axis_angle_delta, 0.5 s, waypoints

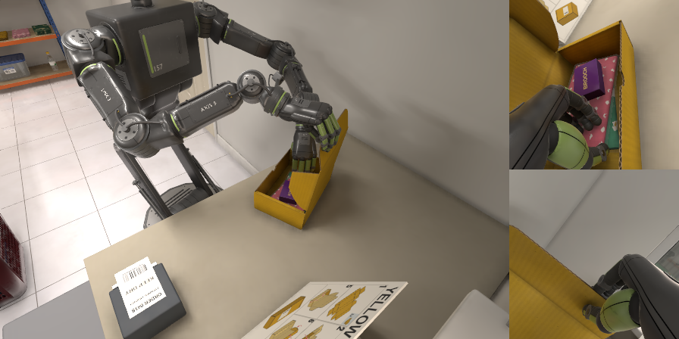R 688 -10 1073, 52 13 -85, 81 24 53, 0, tips 15 39 124, 20 53 126, 4 51 124, -13 49 122, -28 50 109. L 562 88 843, -4 -2 -100, -57 82 1, 26, tips 15 -27 124, 21 -67 125, 4 -68 126, -13 -68 122, -28 -70 109. Base. Camera 872 -531 1460, -46 58 -67, 79 62 0

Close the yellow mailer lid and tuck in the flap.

right position: -0.7 -0.2 -3.0; rotation: 0.28 -0.96 0.01 27.1; thumb: 0.2 1.8 -0.7; index: 0.0 -1.3 -0.5; middle: 0.1 -0.4 -0.3; ring: 0.1 -0.3 -0.1; little: 0.0 -0.1 -0.1
left position: -0.5 0.4 -1.5; rotation: 0.48 0.88 0.00 2.1; gripper: 3.1; thumb: 0.0 0.0 0.0; index: 0.1 0.0 0.0; middle: 0.0 -0.9 0.4; little: 0.0 0.0 0.0
base: 0.0 0.0 0.0
